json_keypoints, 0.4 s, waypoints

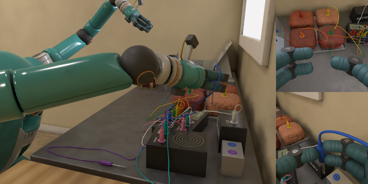R 748 -282 227, 77 58 -25, 60 -80 -2, 5, tips 0 -12 130, 12 9 130, -12 10 131. L 596 293 348, 66 -35 -66, -48 -88 0, 22, tips 0 20 130, 12 -20 131, -12 -19 130. Base. Camera 575 -829 346, -2 97 -26, 100 2 -1
{"right": {"points": [654.8, -351.5, 257.1, 740.1, -271.6, 227.2, 755.1, -291.7, 226.5], "thumb": [0.0, -12.3, 130.0], "index": [11.5, 9.2, 130.4], "middle": [-11.5, 10.3, 131.4]}, "left": {"points": [517.1, 335.8, 427.8, 586.2, 274.6, 348.2, 606.3, 311.8, 348.4], "thumb": [0.0, 20.1, 129.6], "index": [11.5, -19.5, 131.0], "middle": [-11.5, -19.1, 130.1]}, "base": [0.0, 0.0, 0.000]}

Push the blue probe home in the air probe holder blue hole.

{"right": {"points": [653.9, -351.1, 257.2, 740.9, -273.4, 227.4, 752.8, -289.5, 226.9], "thumb": [0.0, 2.3, 119.1], "index": [11.5, -3.1, 122.9], "middle": [-11.5, -4.5, 122.3]}, "left": {"points": [516.9, 335.7, 428.0, 585.8, 274.3, 348.4, 606.2, 312.0, 348.5], "thumb": [0.0, 19.9, 129.5], "index": [11.5, -20.0, 130.2], "middle": [-11.5, -19.0, 130.1]}, "base": [-10.1, -58.8, 0.052]}
